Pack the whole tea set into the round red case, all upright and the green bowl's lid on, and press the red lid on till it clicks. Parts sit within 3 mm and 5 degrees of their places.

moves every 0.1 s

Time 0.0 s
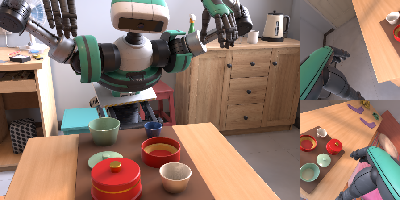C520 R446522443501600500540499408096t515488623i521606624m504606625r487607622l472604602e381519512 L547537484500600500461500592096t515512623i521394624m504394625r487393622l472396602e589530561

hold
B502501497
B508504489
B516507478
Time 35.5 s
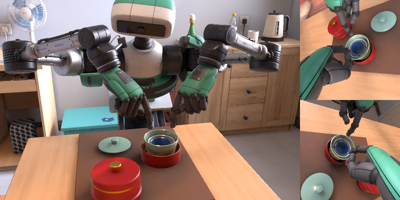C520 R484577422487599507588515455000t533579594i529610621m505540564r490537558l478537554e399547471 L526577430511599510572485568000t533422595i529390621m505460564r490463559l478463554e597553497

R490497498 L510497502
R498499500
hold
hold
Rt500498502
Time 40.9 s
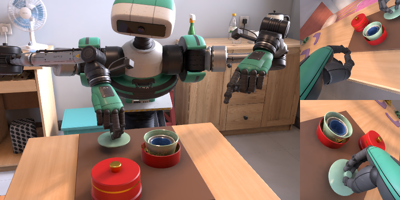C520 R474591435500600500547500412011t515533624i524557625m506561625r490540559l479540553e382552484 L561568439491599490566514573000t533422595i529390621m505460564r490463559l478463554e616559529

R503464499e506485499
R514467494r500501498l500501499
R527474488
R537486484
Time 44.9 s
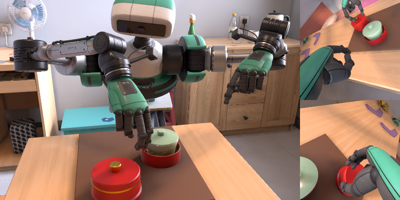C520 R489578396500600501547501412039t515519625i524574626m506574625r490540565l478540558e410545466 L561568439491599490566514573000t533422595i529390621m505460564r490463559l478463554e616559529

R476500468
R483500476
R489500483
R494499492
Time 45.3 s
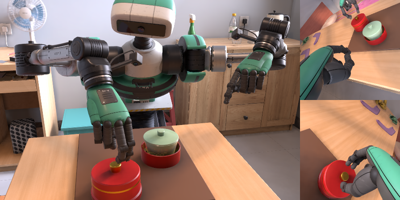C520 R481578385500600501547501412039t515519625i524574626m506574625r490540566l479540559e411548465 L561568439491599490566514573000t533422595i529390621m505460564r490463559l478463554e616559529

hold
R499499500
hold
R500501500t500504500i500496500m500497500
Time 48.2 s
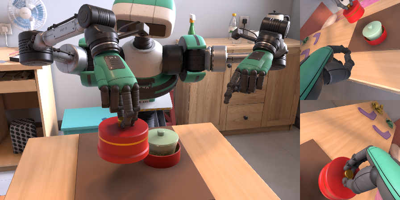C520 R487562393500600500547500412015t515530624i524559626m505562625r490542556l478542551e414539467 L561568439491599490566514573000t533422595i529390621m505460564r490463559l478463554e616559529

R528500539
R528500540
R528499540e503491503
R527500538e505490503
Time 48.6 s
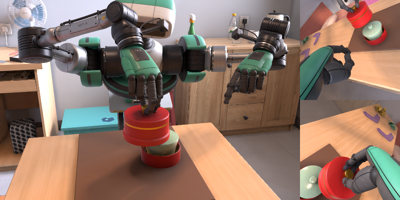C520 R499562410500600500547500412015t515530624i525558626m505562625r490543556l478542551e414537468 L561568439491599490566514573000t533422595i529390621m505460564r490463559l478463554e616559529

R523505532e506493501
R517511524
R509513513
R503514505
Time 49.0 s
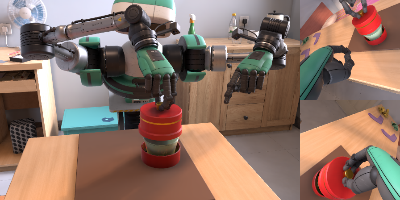C520 R507565420500600500547500412015t515530624i525558626m505562625r490543556l478542551e416535468 L561568439491599490566514573000t533422595i529390621m505460564r490463559l478463554e616559529

R500508501
R500502500
hold
hold
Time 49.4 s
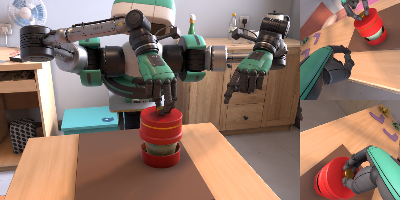C520 R507568421500600500547500412015t515530624i525558626m505562625r490543556l478542551e415536468 L561568439491599490566514573000t533422595i529390621m505460564r490463559l478463554e616559529

R500502501
R500506501
R500510501
R500512500t504522492
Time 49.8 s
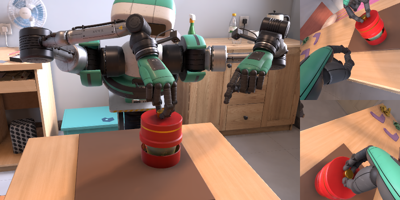C520 R507571421500600500547500412015t515530624i525558626m505562625r490543556l478542551e415537468 L561568439491599490566514573000t533422595i529390621m505460564r490463559l478463554e616559529

R500514500
R500514501
R500511501
R500507500
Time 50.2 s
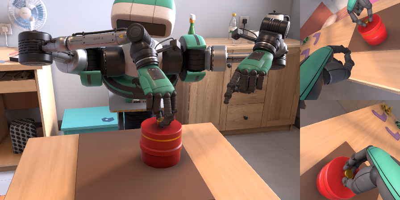C520 R507576421500600500547500412014t516531624i525558626m505562625r490543556l478542551e414540467 L561568439491599490566514573000t533422595i529390621m505460564r490463559l478463554e616559529

R500506500
R500505500
R500505501e499499501
R500505501
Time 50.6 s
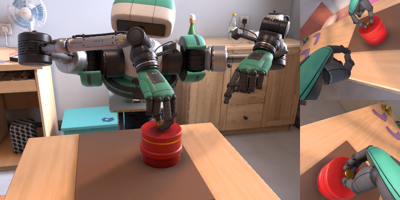C520 R507578421500600500547500412014t515530624i525558626m505562625r490543556l478542551e414540467 L561568439491599490566514573000t533422595i529390621m505460564r490463559l478463554e616559529

R500506500
R500508500500500500500
R500510500
R500511500
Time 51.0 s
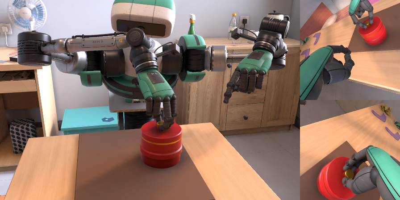C520 R507579421501600499547499412014t515530624i525558625m505562625r490543556l478542551e413540467 L561568440491599490566514573000t533422595i529390621m505460564r490463559l478463554e616559529

hold
Rt502523493m500491496
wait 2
R500507500
R500504500
R500501500
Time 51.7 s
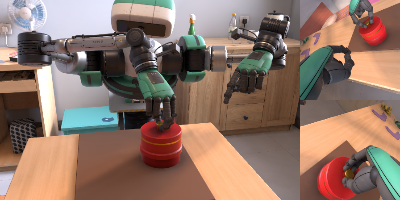C520 R507579421501600500547499412014t515530624i525558626m505562625r490543556l478542551e413540467 L561568440491599490566514573000t533422595i529390621m505460564r490463559l478463554e616560529

R500499500
R501498500
hold
R500498501
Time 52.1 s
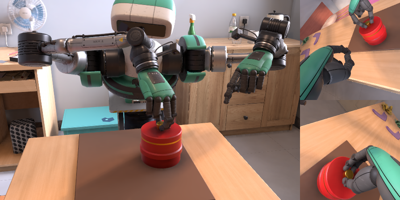C520 R507578421500600500547500412014t515530624i525558626m505562625r490543556l478542551e414540467 L561568439491599490566514573000t533422595i529390621m505460564r490463559l478463554e616559529

R500498501
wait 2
R500499500t501511497i498494498m500495498
Rt501500500i500499500m500499500
Rt500499500i500501500m500501500
R500498501t500499500i500501500m500502500
R500491501t500499500i500502500m500502500
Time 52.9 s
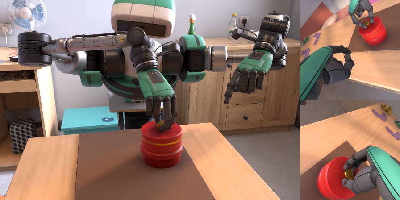C520 R507578421500600500547500412019t515528625i525560626m505565626r490543556l478542551e414540467 L561568439491599490566514573000t533422595i529390621m505460564r490463559l478463554e616559529

R499482501t500498500i500502500m500502500
R493472503t500493499i499512499m500508499r500500503l500499503e499489505
R485467505t500488499i499516499m501513499r500499504e491487509
R472469508t500485500i499518500m501516500r500498507l501498506
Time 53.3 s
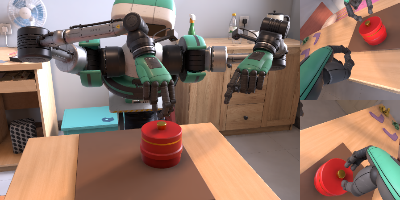C520 R504568422500600500547500412035t515522624i525571625m505573625r490542558l478541553e412536469 L561568439491599490566514573000t533422595i529390621m505460564r490463559l478463554e616559529

R462475511t500490500i499511500m501510500l500499503
R459483512m500503500r500500503l500500503
R464486511r500500502l500500502
R473490508r500500502
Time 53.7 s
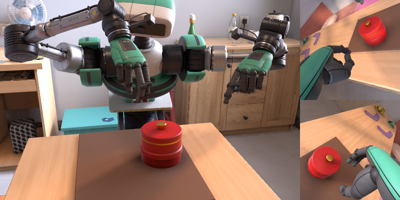C520 R490560426501600499547499412055t514512624i524582625m506582625r490541563l478540557e399537475 L561568439491599490566514573000t533422595i529390621m505460564r490463559l478463554e616559529

R482493506
R491497503r500500502l501500501
R497499501
hold
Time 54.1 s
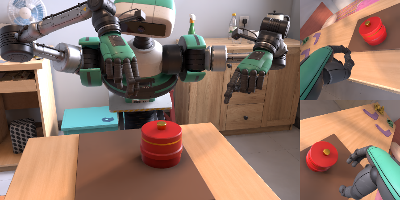C520 R483557428501600500547499412055t514512624i524582625m506582625r490541566l479540559e396538477 L561568439491599490566514573000t533422595i529390621m505460564r490463559l478463554e616559529

Rl500499501
hold
hold
hold
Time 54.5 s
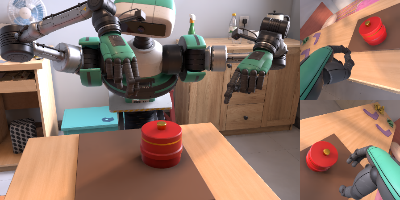C520 R483557428500600500547500412055t514512624i524582625m506582625r490541566l479539560e396538477 L561568439491599490566514573000t533422595i529390621m505460564r490463559l478463554e616559529

hold
hold
hold
hold
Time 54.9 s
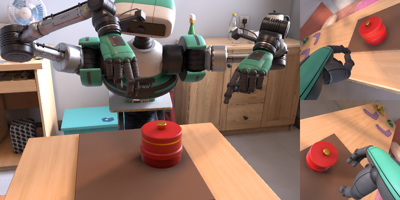C520 R483557427500600500547500412055t514512624i524582625m506582625r490541566l479539560e396538477 L561568439491599490566514573000t533422595i529390621m505460564r490463559l478463554e616559529

done
